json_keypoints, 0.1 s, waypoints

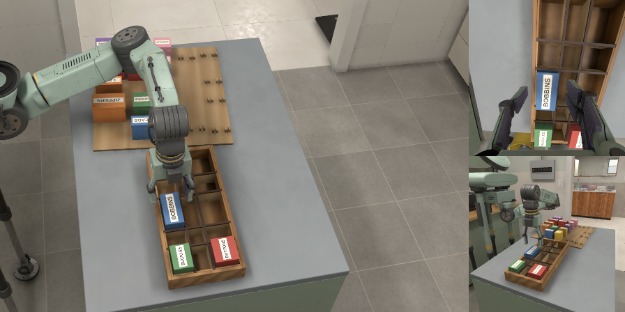R 600 -294 984, 0 0 -100, 100 6 0, 68. Base. Camera 462 -1129 2136, 21 61 -76, 97 -23 8
{"arm": {"points": [600.0, -293.8, 1104.4, 556.2, -297.1, 984.3, 644.5, -291.4, 984.5]}, "base": [0.0, 0.0, 0.000]}

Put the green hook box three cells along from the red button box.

{"arm": {"points": [592.5, -240.6, 1114.4, 549.7, -252.9, 994.5, 634.9, -229.2, 994.3]}, "base": [-0.2, 0.4, 0.001]}
